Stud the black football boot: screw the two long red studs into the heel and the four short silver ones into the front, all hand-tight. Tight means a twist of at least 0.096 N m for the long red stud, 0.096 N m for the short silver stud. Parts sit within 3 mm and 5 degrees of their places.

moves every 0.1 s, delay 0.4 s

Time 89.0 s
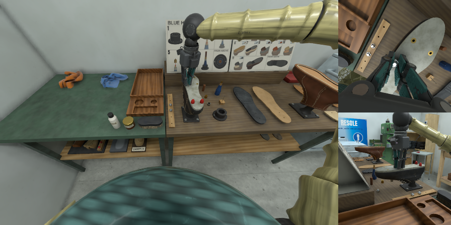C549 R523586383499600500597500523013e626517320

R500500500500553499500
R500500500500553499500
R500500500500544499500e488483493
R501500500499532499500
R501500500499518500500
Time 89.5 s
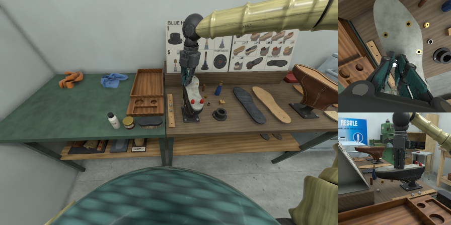C549 R523586384500600500572501431013e621506316

hold
hold
R500500500500500500514
R500500500500500499512
hold
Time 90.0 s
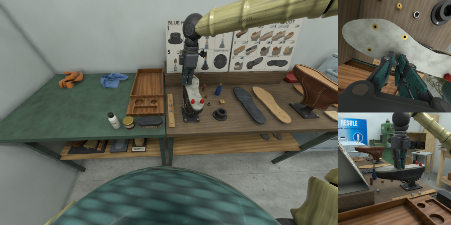C549 R524586383500600500510500400013e616497312

R499500500500499500500
R500500500500497500500
R500500500500479500500
R499500500500457500500
R499500500500447500500
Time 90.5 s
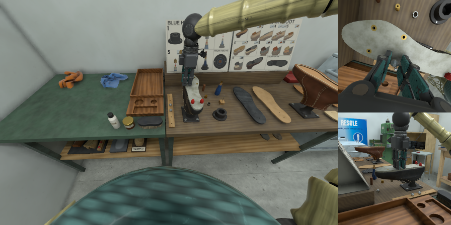C549 R524586383500600500508500400025e616497312

R500500500500446501500
R500500500500446500500
R499500500500447500500e511523510
R499500500499448500500
R500500500499448500500
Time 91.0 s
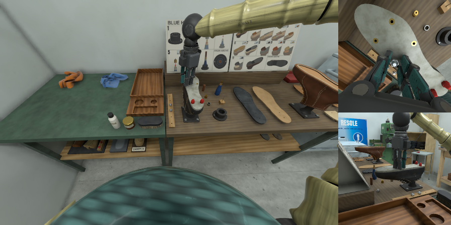C549 R523586383500600500559500419025e620503315

R500500499500448500500
R499500499500448501500
R500500500500448500500e507521507
R500500501500448500500
R499500500500448500500
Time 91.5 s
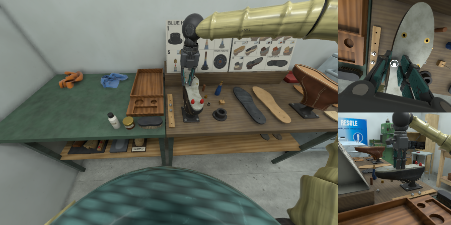C549 R524586383500600500600500507025e625515320

R499500499500448500500
R500500499500448500500
R500501500499448500500e503518507
R500500500499448500500
R499500501500448500500
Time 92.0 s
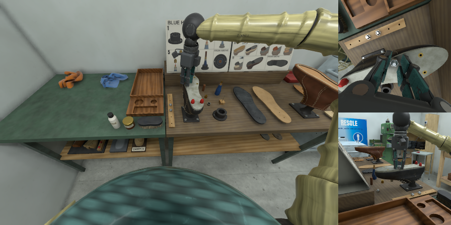C549 R524586383500600500549500587025e628525323

R500500500500448500500
R500500499500448500500e502516505
R500500500500448500500
R499500500500448500500
R499500500500448500500
